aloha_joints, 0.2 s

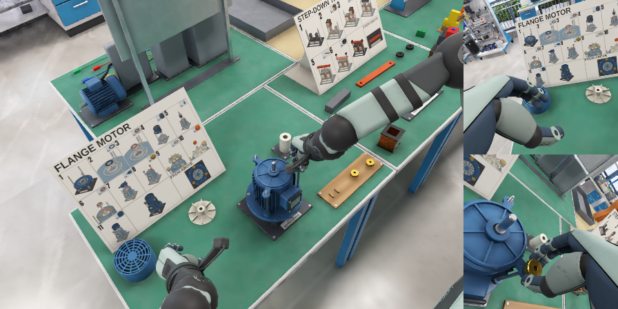R joints 125 17 53 107 68 10 20, 530 -139 186, 0 1 -100, 91 -42 -1, 19, tips 13 23 105, 21 54 106, 5 54 105, -8 36 48. L joints 126 65 59 128 54 24 3, 503 226 228, 22 -46 -86, -90 -43 0, 38, tips 13 -14 104, 20 -65 106, 5 -65 106, -8 -34 56. Torso joints 747. Base. Camera 179 297 902, 53 -35 -77, -64 -76 -10
[2.205, 1.134, 1.036, 2.235, 0.936, 0.411, 0.053, 0.48, 0.013, -0.014, 0.104, 0.020, -0.065, 0.106, 0.005, -0.065, 0.106, -0.008, -0.034, 0.056, 2.173, 0.294, 0.925, 1.869, 1.191, 0.181, 0.348, 0.23, 0.013, 0.023, 0.105, 0.021, 0.054, 0.106, 0.005, 0.054, 0.105, -0.008, 0.036, 0.048, 0.747, 0.000, 0.000, 0.000]

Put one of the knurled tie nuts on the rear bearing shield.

[2.205, 1.134, 1.036, 2.236, 0.936, 0.411, 0.054, 0.47, 0.013, -0.014, 0.104, 0.020, -0.065, 0.106, 0.005, -0.065, 0.106, -0.008, -0.034, 0.056, 2.218, 0.033, 0.784, 1.702, 1.245, -0.105, 0.756, 0.05, 0.014, 0.027, 0.104, 0.020, 0.050, 0.105, 0.005, 0.052, 0.105, -0.008, 0.036, 0.048, 0.748, 0.000, 0.000, 0.000]
